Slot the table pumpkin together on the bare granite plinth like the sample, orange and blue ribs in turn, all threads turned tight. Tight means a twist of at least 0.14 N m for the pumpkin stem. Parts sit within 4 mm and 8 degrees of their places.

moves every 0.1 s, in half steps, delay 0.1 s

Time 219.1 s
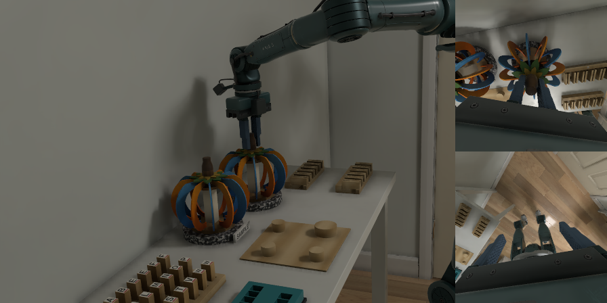C515 R656532671500600500589500547110e725492696 L506592584500600500586500551025e556516533

L500504504500612500500
L500504504502612499500
L500504504502612499500
L502504503502612499500
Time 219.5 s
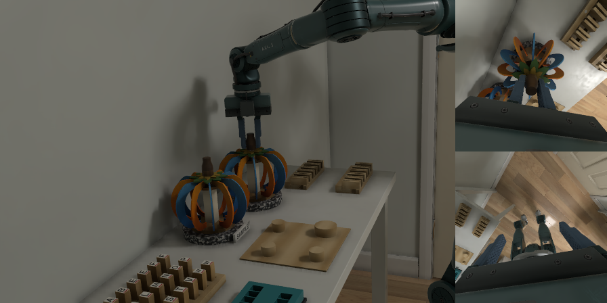C515 R656532671500600500589500547110e725492696 L505592584500600500595500470025e556516533

L502504503500614500500
L502504503499614498500
L502504503501612497500
L504504502501612497500
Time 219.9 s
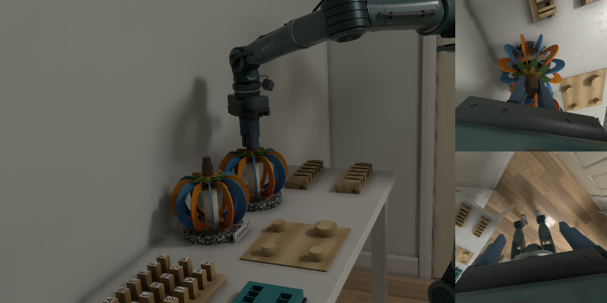C515 R656532671500600500589500547110e725492696 L505592584500600500540500408025e556516533

L504504502502612499500
L504504502502612499500
L503504501499606498500e499506498
L503504501499568498500
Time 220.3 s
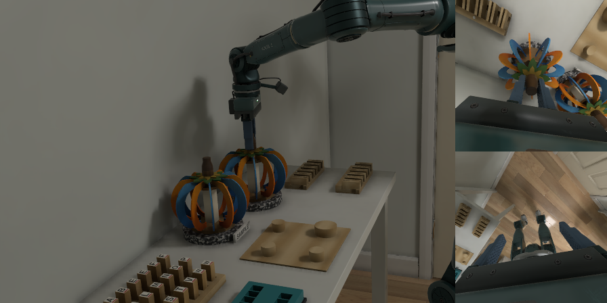C515 R656532671500600500589500546110e725492697 L505592584500600500459500409025e556516533

hold
hold
hold
L503504501500502500510
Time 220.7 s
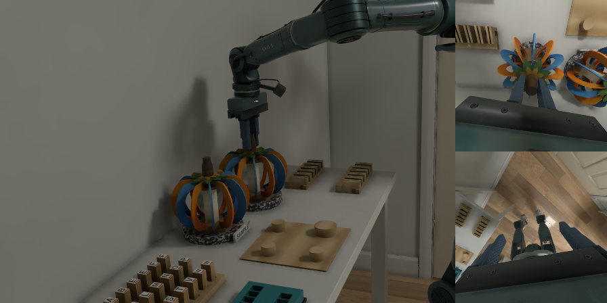C515 R656532671500600500589500546110e725492696 L505592584500600500442500418025e556516533

L503504501500500500508
hold
hold
hold
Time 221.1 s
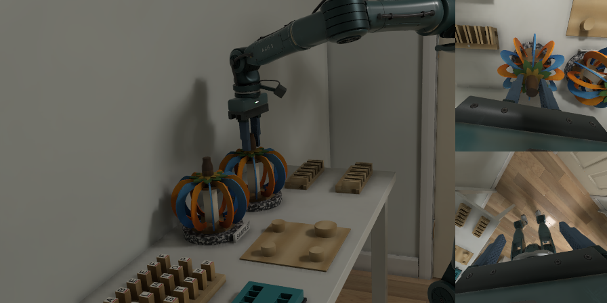C515 R656532671500600500589500547110e725492696 L506593584500600500442500418033e556516533

hold
L500498500500452500500
L501496497500404500500
L501496497500388500500
L500498500500386500500
